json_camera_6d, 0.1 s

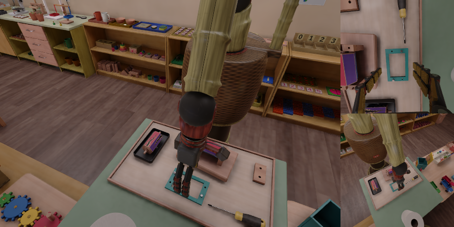R 59 198 597, 0 76 65, -45 58 -68, 96. Camera 1312, 0 -76 -65
{"arm": {"position": [0.059, 0.198, 0.597], "rotation": [0.892, 0.296, -0.341, -0.452, 0.581, -0.677], "gripper": 0.096}}

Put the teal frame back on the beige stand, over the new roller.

{"arm": {"position": [0.059, 0.216, 0.611], "rotation": [0.892, 0.296, -0.341, -0.452, 0.581, -0.677], "gripper": 0.096}}
